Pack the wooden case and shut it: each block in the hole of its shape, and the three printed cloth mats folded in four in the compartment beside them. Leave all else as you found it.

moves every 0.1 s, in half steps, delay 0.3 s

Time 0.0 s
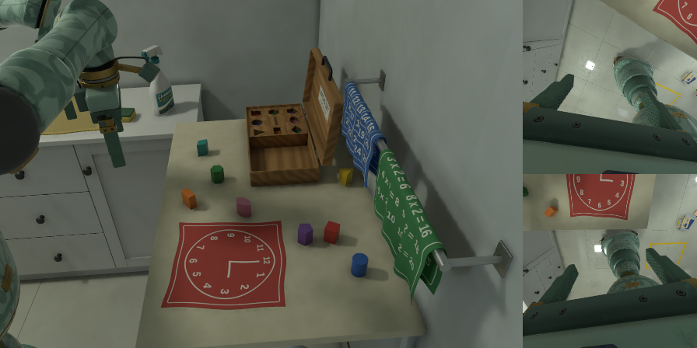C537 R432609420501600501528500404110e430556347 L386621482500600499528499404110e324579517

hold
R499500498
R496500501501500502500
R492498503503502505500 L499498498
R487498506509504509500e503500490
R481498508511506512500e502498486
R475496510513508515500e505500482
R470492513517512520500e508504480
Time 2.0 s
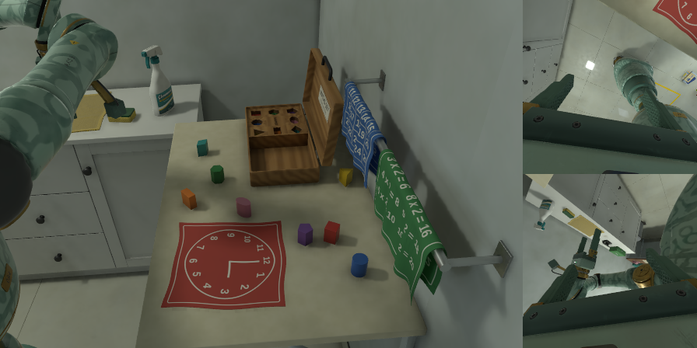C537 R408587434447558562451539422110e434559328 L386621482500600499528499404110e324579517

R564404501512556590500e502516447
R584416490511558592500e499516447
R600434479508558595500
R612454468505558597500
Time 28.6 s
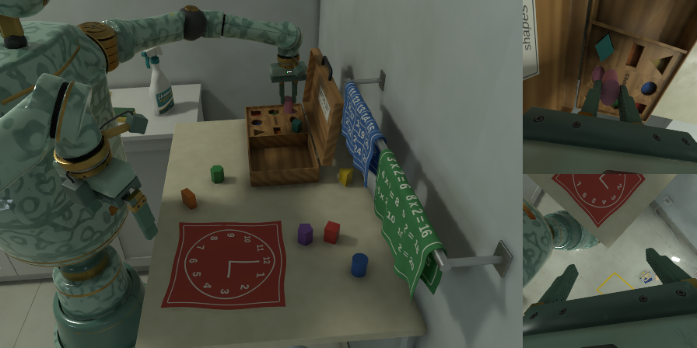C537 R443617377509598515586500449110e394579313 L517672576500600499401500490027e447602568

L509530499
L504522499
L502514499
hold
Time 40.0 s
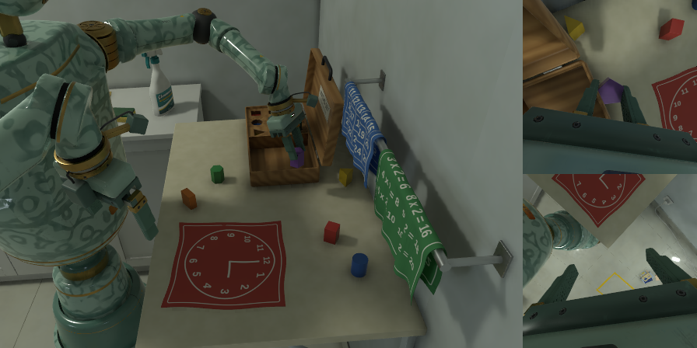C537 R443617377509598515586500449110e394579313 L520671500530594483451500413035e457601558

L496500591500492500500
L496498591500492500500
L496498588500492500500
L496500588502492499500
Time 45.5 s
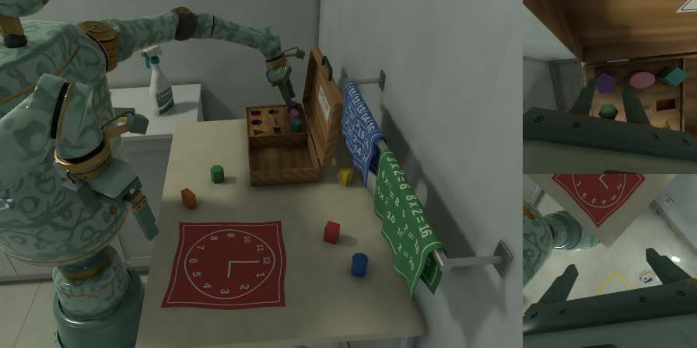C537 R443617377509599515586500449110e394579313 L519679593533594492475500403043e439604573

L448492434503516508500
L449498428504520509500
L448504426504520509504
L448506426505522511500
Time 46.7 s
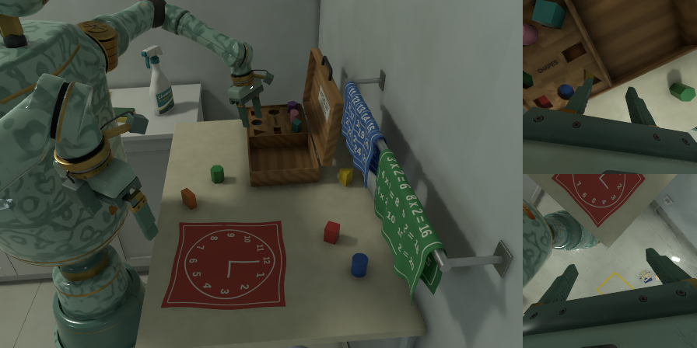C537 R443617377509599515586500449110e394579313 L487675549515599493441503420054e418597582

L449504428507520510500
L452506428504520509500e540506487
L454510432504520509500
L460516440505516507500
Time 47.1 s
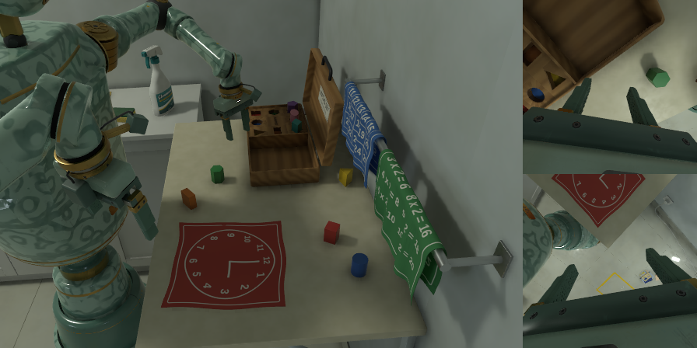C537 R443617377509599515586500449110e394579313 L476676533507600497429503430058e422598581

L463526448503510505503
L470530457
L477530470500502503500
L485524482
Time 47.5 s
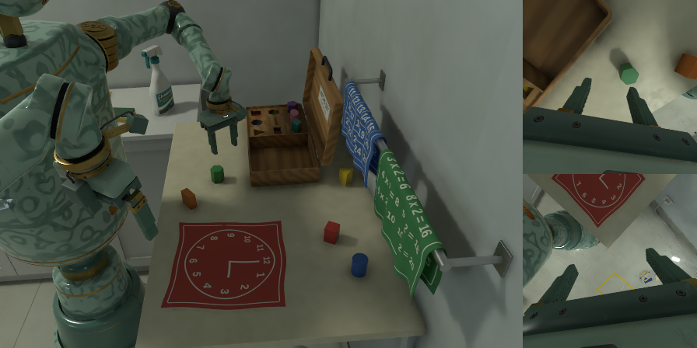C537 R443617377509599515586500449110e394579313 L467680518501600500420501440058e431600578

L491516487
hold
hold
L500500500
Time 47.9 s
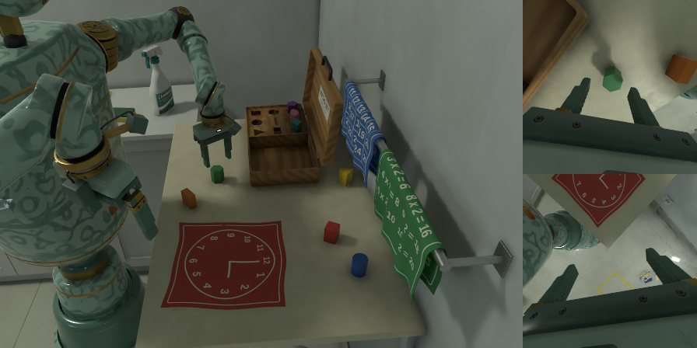C537 R443617377509599515586500449110e394579313 L463686512500600500419500441061e437604574

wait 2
L500504500
L498512501
L498518501
L497524500
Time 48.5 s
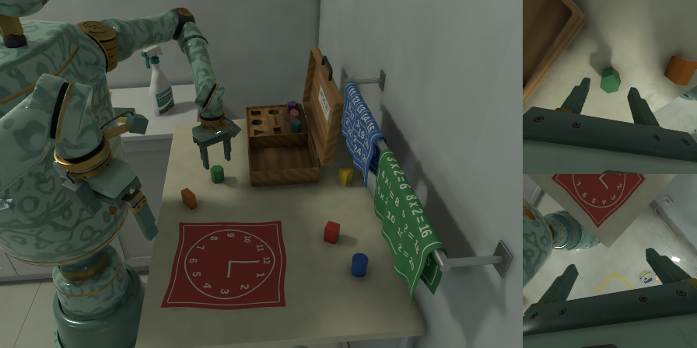C537 R443617377509599515586500449110e394579313 L462686512500600500419500441061e438604574

L498526501
L497526502
L496520501
L497514500
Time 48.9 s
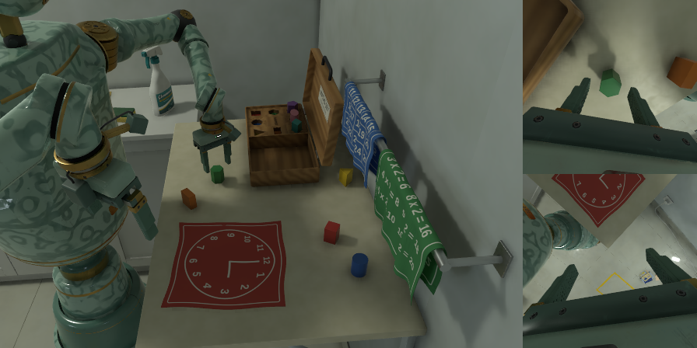C537 R443617377509599515586500449110e394579313 L462690512500600500419500441061e438606573

hold
hold
hold
L500498500500500500494
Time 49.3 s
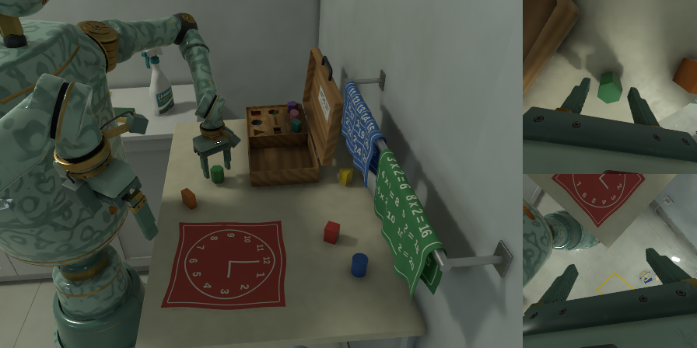C537 R443617377509599515586500449110e394579313 L461695512499600500419500441061e439608572

hold
L500500500499500498494
hold
L498500501500500500494
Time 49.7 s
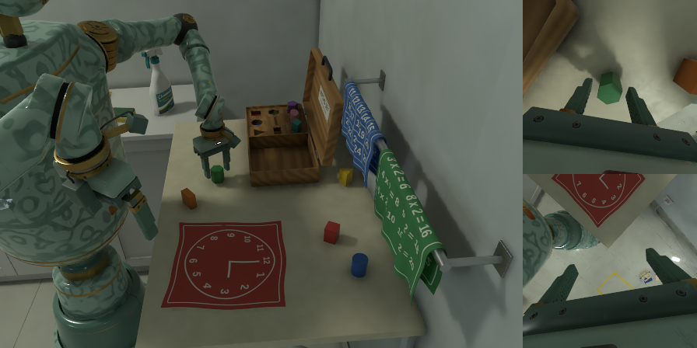C537 R443617377509599515586500449110e394579313 L462695512499600500419500441055e439608572

hold
L500500500500500500494
hold
L500498500500500500494
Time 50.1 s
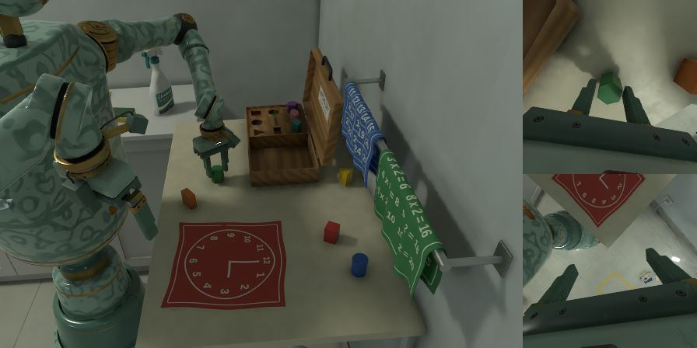C537 R443617377509599515586500449110e394579313 L461695512500600500419500441043e439608572

hold
L500500500500500500494
hold
hold
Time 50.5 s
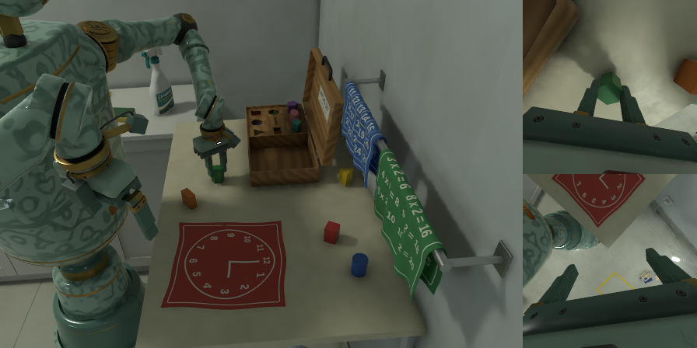C537 R443617377509599515586500449110e394579313 L462695512500600500419500441033e439608572

hold
L500490500
L500482503
L502468506
L505456514
L511444522
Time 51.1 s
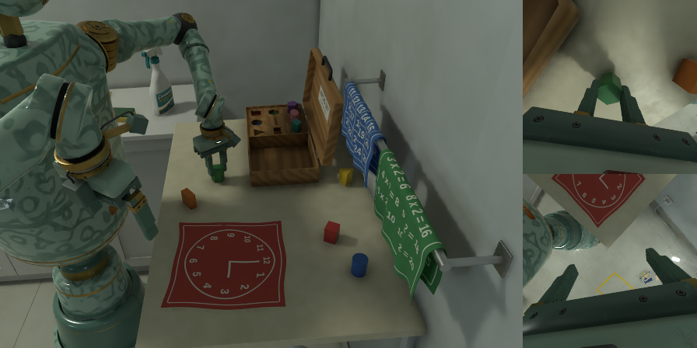C537 R443617377509599515586500449110e394579313 L462694512500600500419500441033e439607572

L516436533
L521436544
L527444552500496500500
L533458560502492499500
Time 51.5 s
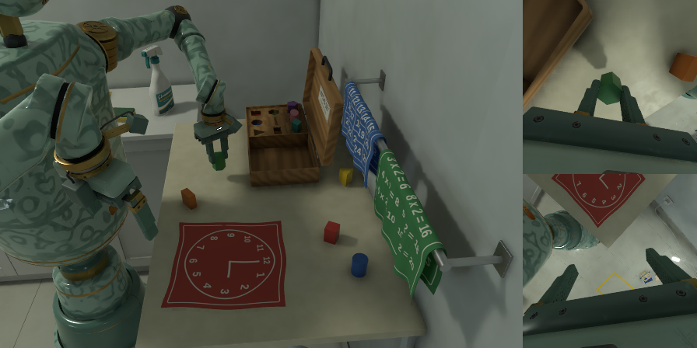C537 R443617377509598515586500449110e394579313 L464683516500600499419500441033e435603575

L537472567502490499500
L539486573501488502500
L541494576500484500500
L541498579500482500500
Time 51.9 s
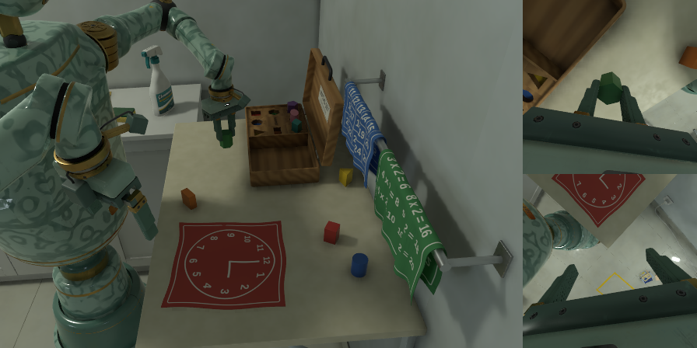C537 R443617377509598515586500449110e394579313 L470672528500600500421500438033e425598580

L541500579500482500500
L542500581502484499500
L542500581502484499500
L541500579502484499500
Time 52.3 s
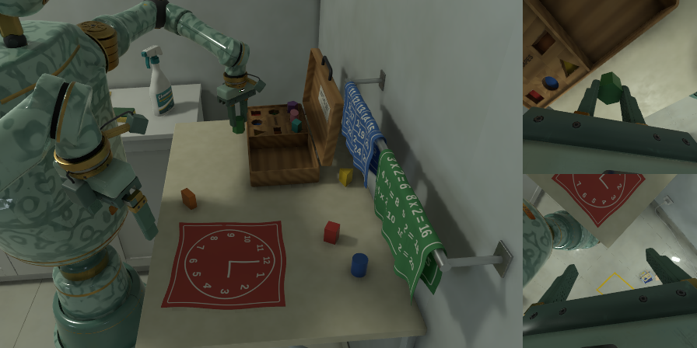C537 R443617377509598515586500449110e394579313 L479671545499600499429499429033e420597582

L542498578502484499500
L542498578502482499500
L542500578502482499500
L542500578502484499500
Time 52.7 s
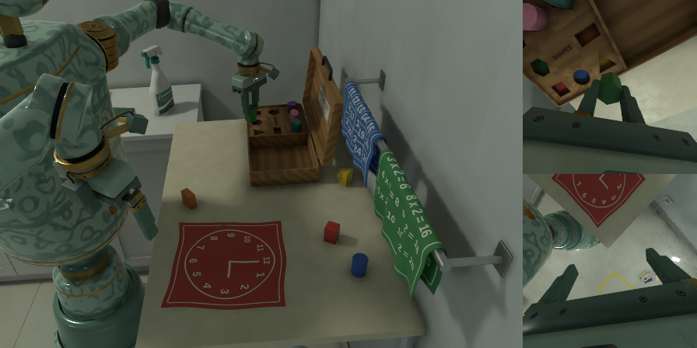C537 R443617377509598515586500449110e394579313 L487671563499600499439499421033e421597582

L541502576502484499500e541502486
L541508572502486499500
L538512561502490499500
L531524547502494499500
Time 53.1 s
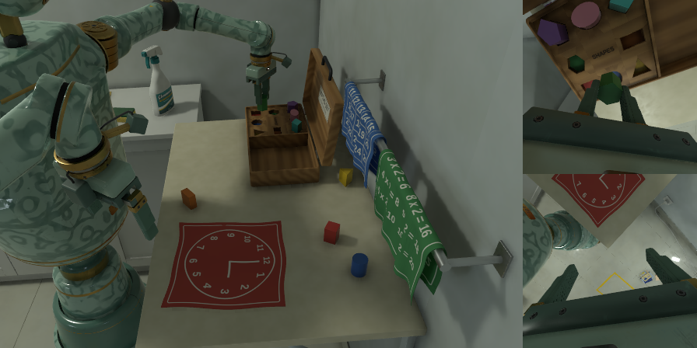C537 R443617377509598515586500449110e394579313 L496671581499600499449499414033e426598580

L525530532502496499500
L515532518
L507532507
L503524500
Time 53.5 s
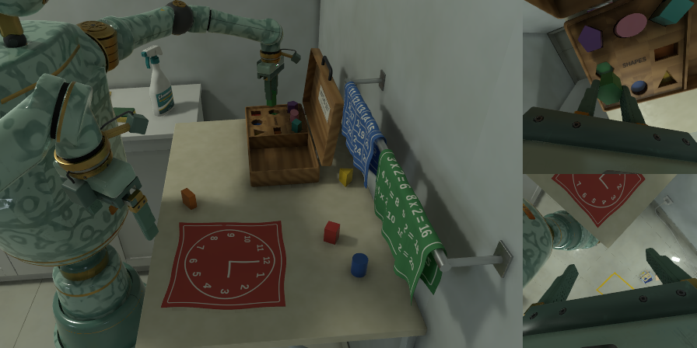C537 R443617377509599515586500449110e394579313 L504675593500600499456499410033e436600575

L500514500
L500506500
hold
hold
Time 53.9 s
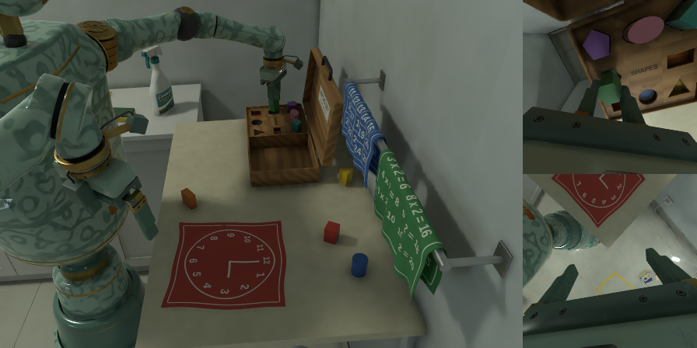C537 R443617377509599515586500449110e394579313 L505681595500600500456500410033e441603572

hold
L497500500
L499502498
L498504497
L499506496500500503500
L499510498
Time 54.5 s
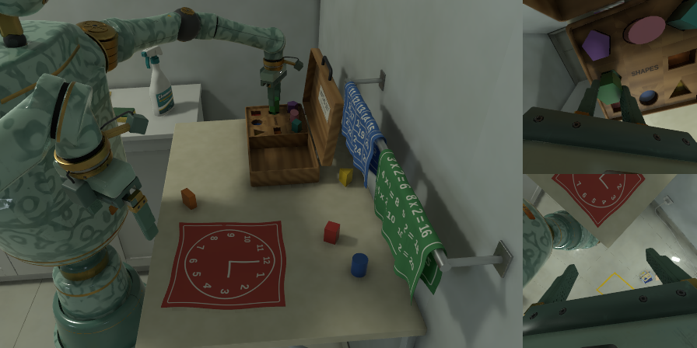C537 R443617377509599515586500449110e394579313 L505682595500600500456500410033e441604571

L499512498
L499514498
L500514500
L500510500
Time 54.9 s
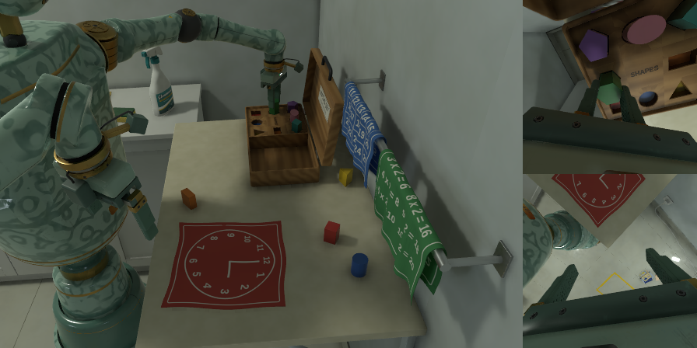C537 R443617377509599515586500449110e394579313 L505684594499600500456499410033e442605570

L500508500
hold
hold
hold
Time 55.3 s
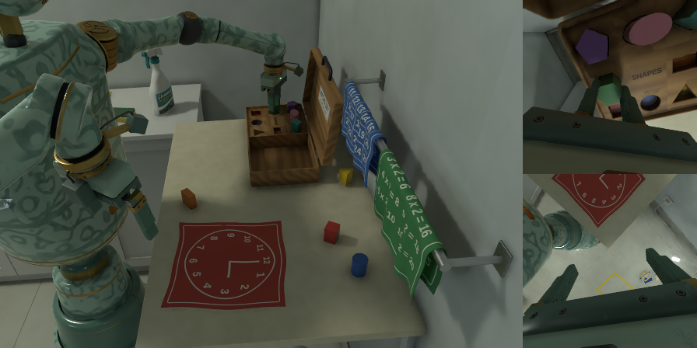C537 R443617377509599515586500449110e394579313 L505686594499600500456499410033e443606570

hold
L498500501500500500510
L498500501500500500509
hold
hold
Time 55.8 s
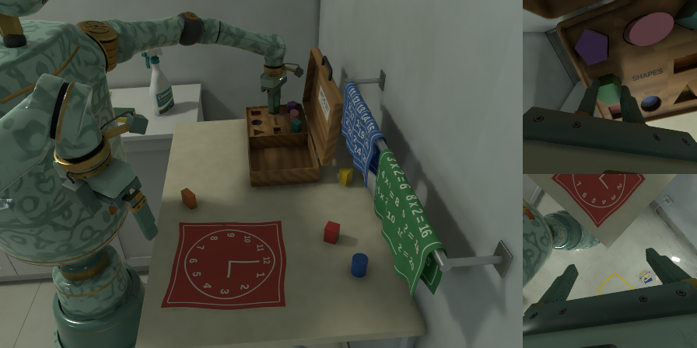C537 R443617377509599515586500449110e394579313 L505687594499600500456499410033e443606569

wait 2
L500494500
L499486498
L498474497
L493464493
L485458479
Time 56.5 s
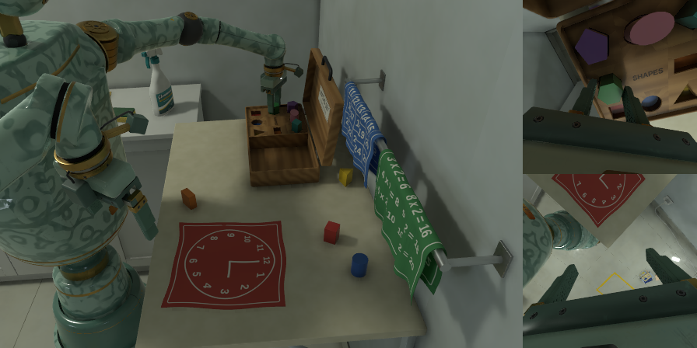C537 R443617377509599515586500449110e394579313 L505687594499600500456499410042e443606569

L476458466
L467464450500502500500
L461474437500504500500
L459486428498506501500
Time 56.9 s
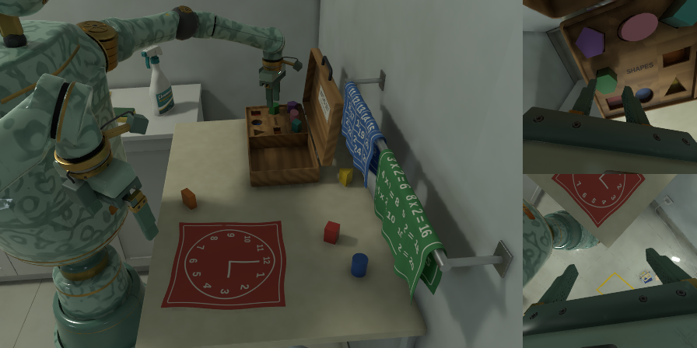C537 R443617377509599515586500449110e394579313 L504680592499600500456500410042e438602573

L459496424498508501500
L458502422498510501500
L458506422498510501503
L459508421498510501500
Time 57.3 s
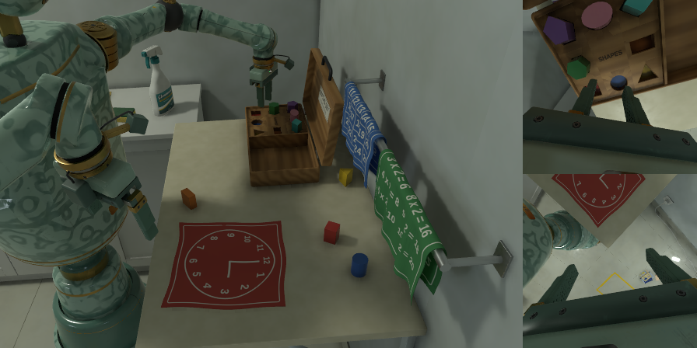C537 R443617377509599515586500449110e394579313 L496674579499600500454500411042e428598579

L460508418498510501500
L458508419500510500500
L458506422500510500500
L459506421498512501500
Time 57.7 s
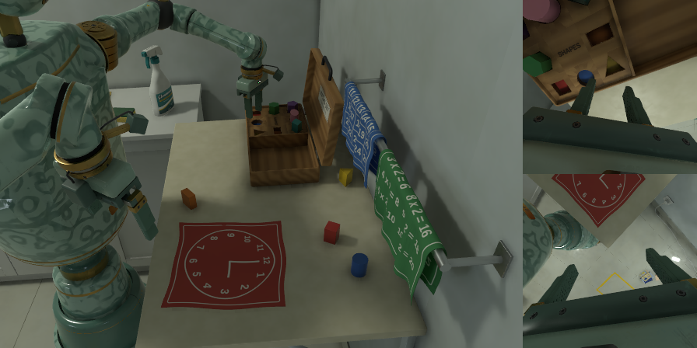C537 R443617377509599515586500449110e394579313 L488675561500600500447500415045e423597581

L459508421498512501500
L460508423498510501500
L459506421500510500503e528504490
L459506421500510500500e534504486
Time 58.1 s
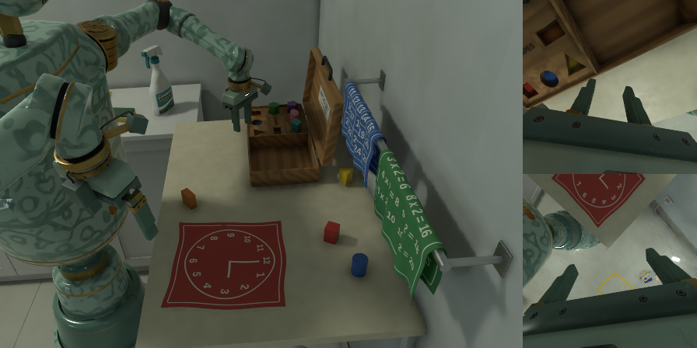C537 R443617377509599515586500449110e394579313 L479677544500600500440500420045e423598581

L461504420498510501500
L459506421498510501500
L460506423500510500500
L460508423500510500500
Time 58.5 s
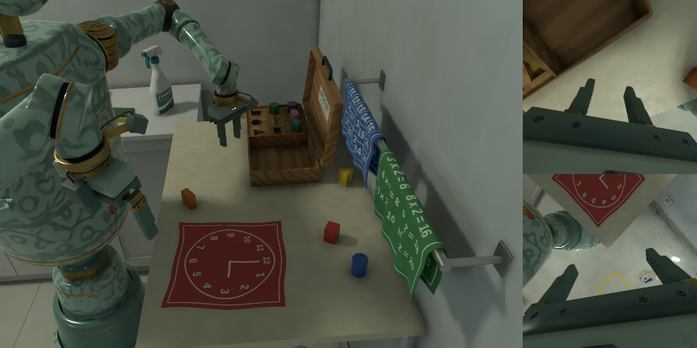C537 R443617377509599515586500449110e394579313 L471678526500600501434501425048e428599579

L460508423498510501503
L460508426498510501500
L458508429500510500500e559520449
L455512436e555520446
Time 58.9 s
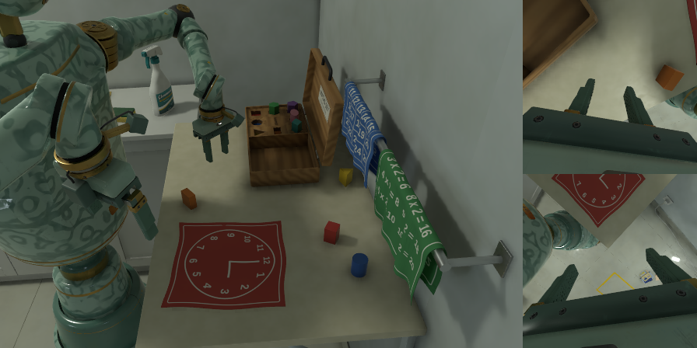C537 R443617377509599515586500449110e394579313 L462680509500600501429501430048e439603573

L456516445500504500500e546524451
L460518457e533526457
L465516468e524522468
L473512480
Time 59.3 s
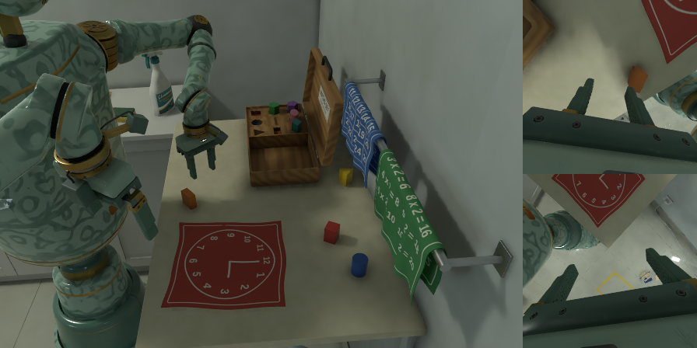C537 R443617377509599515586500449110e394579313 L453682493500600501425500434051e452607562

L481508487
hold
hold
hold
